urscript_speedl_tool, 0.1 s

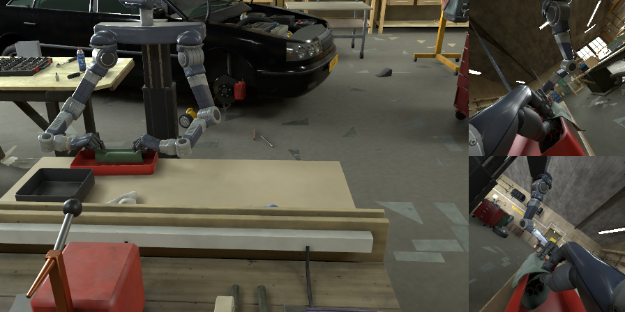R -610 861 1906, 71 70 11, 69 -72 11, 0, tips 14 38 125, 21 50 125, 7 49 126, -10 43 56, -22 42 51. L -457 866 1916, -77 62 17, 60 79 -13, 0, tips 16 -32 124, 24 -44 124, 7 -46 125, -10 -43 56, -22 -41 51. Base. Camera 1744, 0 43 90, 100 1 0

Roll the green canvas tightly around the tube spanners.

speedl(in_tool([-0.005, 0.009, -0.009, 0.00, 0.00, 0.00]), a=5) # right
rq_move(255) # right
set_thumb([0.000, 0.000, 0.000]) # right
set_index([0.000, 0.000, 0.000]) # right
set_middle([0.000, 0.000, 0.000]) # right
set_ring([0.000, 0.000, 0.000]) # right
set_little([0.000, 0.000, 0.000]) # right
speedl(in_tool([-0.008, -0.005, -0.015, 0.00, 0.00, 0.00]), a=5) # left
rq_move(255) # left
set_thumb([0.000, 0.000, 0.000]) # left
set_index([0.000, 0.000, 0.000]) # left
set_middle([0.000, 0.000, 0.000]) # left
set_ring([0.000, 0.000, 0.000]) # left
set_little([0.000, 0.000, 0.000]) # left
set_base([0.000, 0.000, 0.00])
